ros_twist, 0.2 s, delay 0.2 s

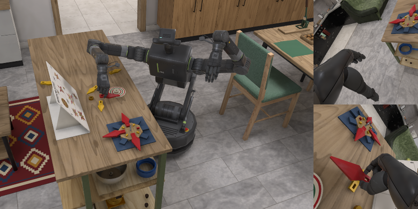R 595 -288 857, 13 -16 -98, 78 63 0, 9, tips 15 31 124, 15 64 125, 7 46 62, -10 43 55, -22 42 51. L 459 327 1083, 0 0 -100, -100 0 0, 96, tips 15 12 123, 21 -106 124, 4 -106 125, -13 -107 122, -28 -104 102. Base. Camera 2035 456 2103, -75 -20 -63, -30 95 5

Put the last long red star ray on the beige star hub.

right_twist: {linear: {x: 0.112, y: 0.232, z: -0.001}, angular: {x: -0.01, y: 0.04, z: 0.04}}
right_gripper: {position: 0.000}
right_thumb: {thumb_x: 0.005, thumb_y: 0.033, thumb_z: -0.020}
right_index: {index_x: 0.010, index_y: -0.030, index_z: -0.020}
right_middle: {middle_x: 0.000, middle_y: 0.000, middle_z: 0.000}
right_ring: {ring_x: 0.000, ring_y: 0.000, ring_z: 0.000}
right_little: {little_x: 0.000, little_y: 0.000, little_z: 0.000}
left_twist: {linear: {x: 0.000, y: 0.002, z: -0.001}, angular: {x: 0.00, y: 0.00, z: 0.00}}
left_gripper: {position: 0.096}
left_thumb: {thumb_x: 0.000, thumb_y: 0.000, thumb_z: 0.000}
left_index: {index_x: 0.000, index_y: 0.000, index_z: 0.000}
left_middle: {middle_x: 0.000, middle_y: 0.000, middle_z: 0.000}
left_ring: {ring_x: 0.000, ring_y: 0.000, ring_z: 0.000}
left_little: {little_x: 0.000, little_y: 0.000, little_z: 0.000}
cmd_vel: {linear: {x: 0.000, y: 0.000}, angular: {z: 0.00}}
